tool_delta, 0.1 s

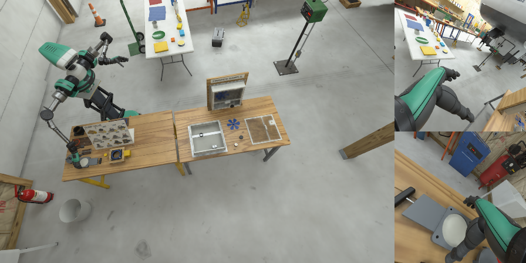R -1298 1703 545, -1 100 0, 8 0 -100, 96, tips 14 -27 114, 21 121 114, 4 121 116, -13 122 112, -28 118 91. L -830 1273 1455, 86 46 -21, -19 -10 -98, 96, tips 15 12 123, 21 -106 124, 4 -106 125, -13 -107 122, -28 -104 102. Base. Camera 1757, -6 89 45, 100 7 0

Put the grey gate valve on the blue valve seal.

R503499521499501499499t501500500i500500500m500500499r500500500l500500500 L500500500
